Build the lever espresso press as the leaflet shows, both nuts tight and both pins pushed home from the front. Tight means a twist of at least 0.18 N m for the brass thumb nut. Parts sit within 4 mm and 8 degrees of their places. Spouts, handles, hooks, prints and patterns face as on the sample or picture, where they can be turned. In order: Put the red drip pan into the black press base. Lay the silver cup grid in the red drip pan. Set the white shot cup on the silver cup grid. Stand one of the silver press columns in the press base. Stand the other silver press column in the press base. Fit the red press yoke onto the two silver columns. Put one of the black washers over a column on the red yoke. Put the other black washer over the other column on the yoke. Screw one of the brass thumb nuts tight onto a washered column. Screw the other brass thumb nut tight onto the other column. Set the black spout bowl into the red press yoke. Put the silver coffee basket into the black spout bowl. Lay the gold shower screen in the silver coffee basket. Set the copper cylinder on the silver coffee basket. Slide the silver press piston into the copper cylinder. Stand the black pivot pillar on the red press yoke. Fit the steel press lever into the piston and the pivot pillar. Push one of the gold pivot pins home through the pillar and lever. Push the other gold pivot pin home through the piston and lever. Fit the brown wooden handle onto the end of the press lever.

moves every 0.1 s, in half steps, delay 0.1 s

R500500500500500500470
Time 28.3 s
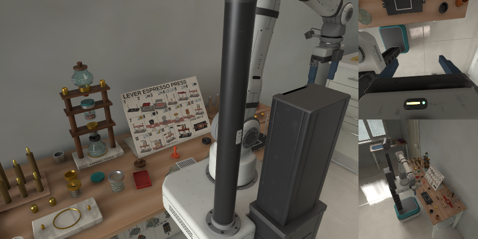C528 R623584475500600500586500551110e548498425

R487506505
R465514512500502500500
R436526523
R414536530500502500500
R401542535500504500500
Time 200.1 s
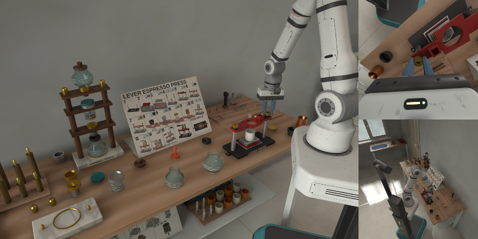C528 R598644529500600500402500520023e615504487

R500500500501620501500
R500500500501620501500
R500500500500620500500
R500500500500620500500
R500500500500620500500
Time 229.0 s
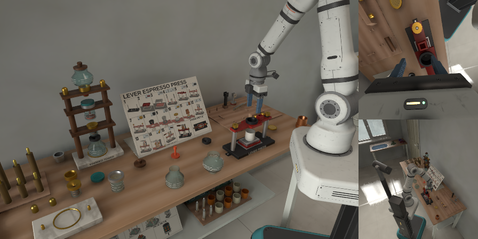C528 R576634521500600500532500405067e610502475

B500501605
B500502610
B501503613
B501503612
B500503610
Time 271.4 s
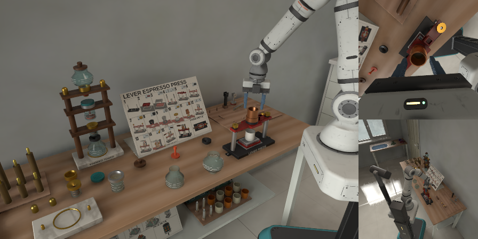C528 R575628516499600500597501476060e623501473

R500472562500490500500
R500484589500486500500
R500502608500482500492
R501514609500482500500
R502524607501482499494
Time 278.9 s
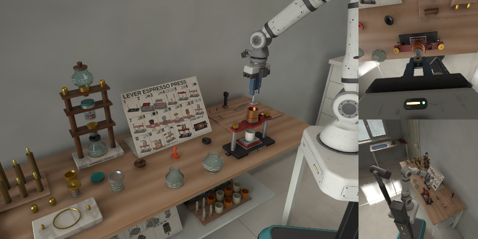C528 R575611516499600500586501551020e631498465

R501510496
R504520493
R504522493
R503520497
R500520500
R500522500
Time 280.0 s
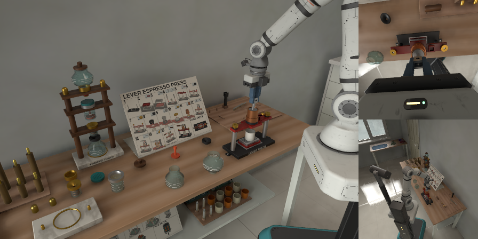C528 R575622515499600500586501551020e625500470

R500532500
R500526500
R500520500
R500510500
R500502500
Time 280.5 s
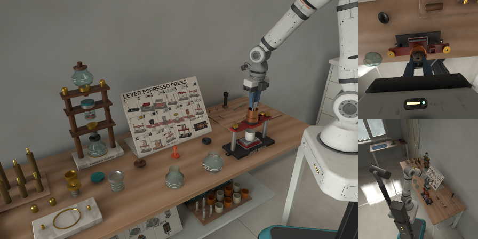C528 R575626515499600500586501551020e624500472

R503500500
hold
hold
R500500500
R500500500500500500513
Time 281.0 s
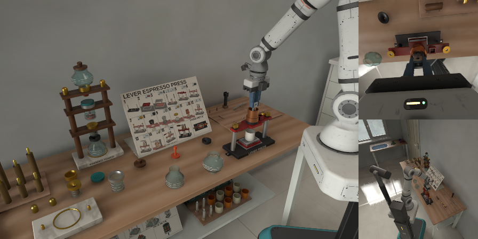C528 R576626515499600500586501551020e624500472

hold
hold
hold
hold
hold
R499476501500500500506
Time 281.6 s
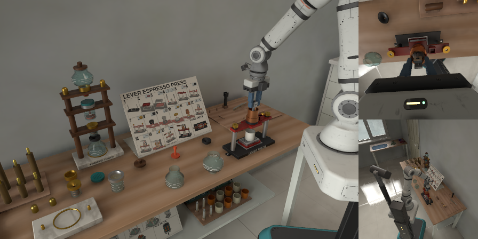C528 R576626515499600500586501551033e624500472

R497452506
R495442533
R492452566
R486478596
R485504608
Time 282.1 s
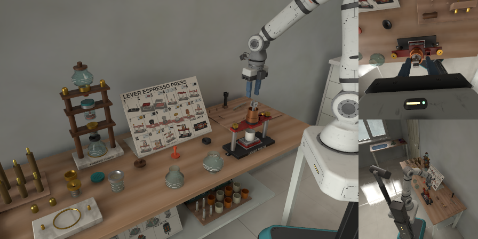C528 R574615524499600500586501551039e627499470

R486524611
R486534611500498500500
R486540611
R486540611
R486540611
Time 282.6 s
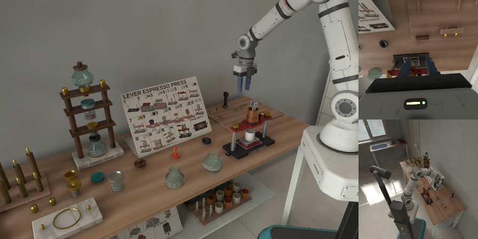C528 R571623555499600499585501552039e615510494

R485540608
R485540608
R486540611
R486540611
R486542611
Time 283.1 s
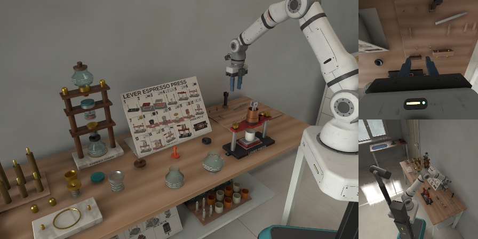C528 R568632581499600499585501552039e609522511

R484540610503500500500
R485540608
R485538605
R486536598
R488528576
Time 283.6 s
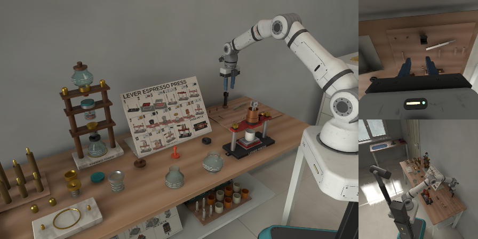C528 R565643611500600499585501552039e604550533

R493518550
R497508524
hold
hold
hold
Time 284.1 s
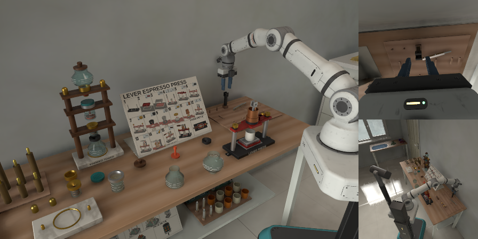C528 R564646618500600500585500552039e603558538

R500516500
R500534503500502500500
R501548501
R500546500
R501536499
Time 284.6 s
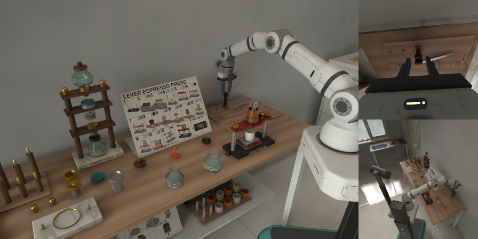C528 R564654618500600500586500551039e602562539

R500524500
R500512500
hold
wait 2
R500500500500500500494
hold
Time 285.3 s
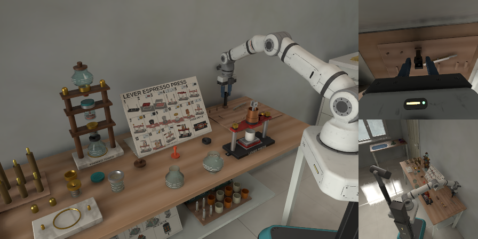C528 R564657618500600500586500551039e602564540

hold
hold
R500498500500500500494
hold
R500498500500500500494
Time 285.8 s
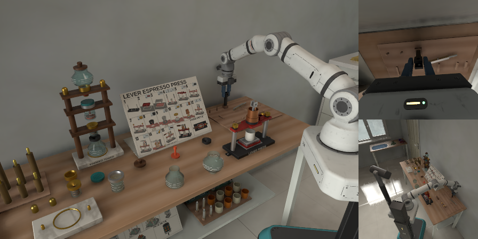C528 R564657618500600500586500551027e602564540

R500500500
R500500500500500500494
hold
R500500500500500500494
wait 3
R500482500
R501460499
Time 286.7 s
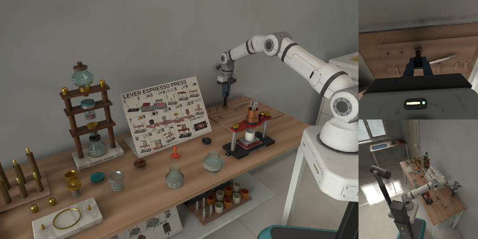C528 R564657618500600500586500551020e602564540

R503442494
R505438483
R512444448
R520452413
R526456394
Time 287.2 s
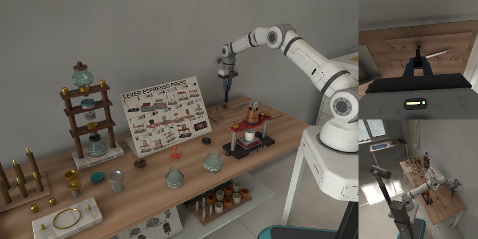C528 R566644611499600500586500551020e604546532

R527458392
R526462391499500499500
R526462391
R526460391
R526460394
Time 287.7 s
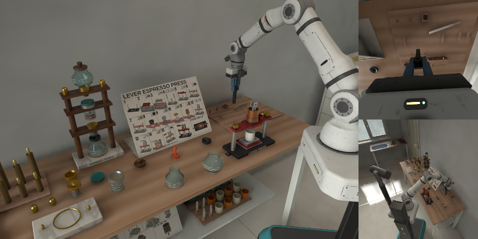C528 R571635586500600501586500552020e609526516

R526462391
R526462391
R524462393
R526462394
R526462394
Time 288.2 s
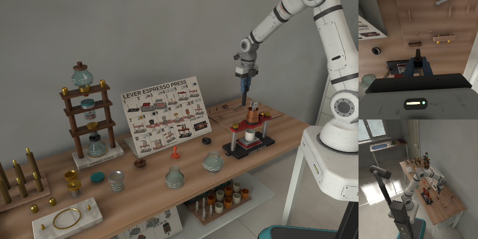C528 R578624555500600501586500551020e619507491

R526462394
R523468397
R522476404
R516488426
R510496450
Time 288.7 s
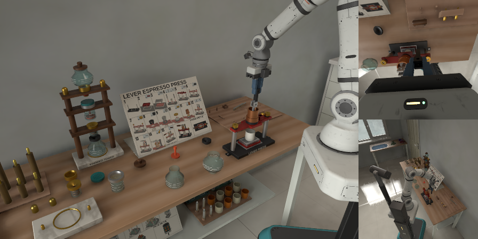C528 R583617531500600501586500551020e628500474

R505500477
R501500493
hold
hold
R507504490
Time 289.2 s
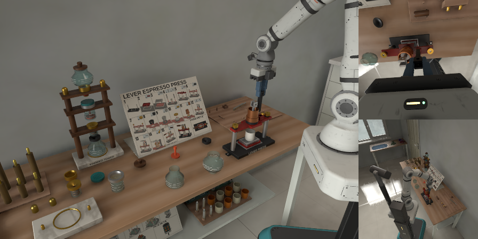C528 R585617525500600500586500551020e631499470

R515510481
R512514484
R507514493
R500516500
R500516500
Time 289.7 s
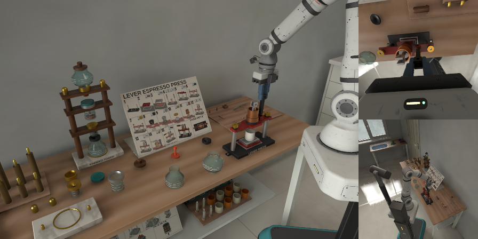C528 R587621522500600500586500551020e631499469

R501518499
R500520500
R500520500
R500516500
hold
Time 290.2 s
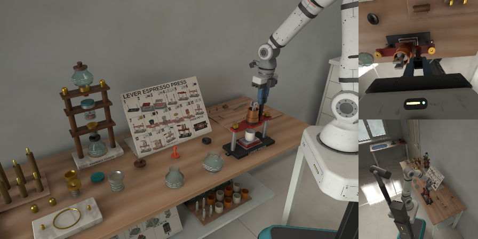C528 R587626522500600500586500551020e628500473

hold
hold
R500502500500500500512
hold
hold
R500500500
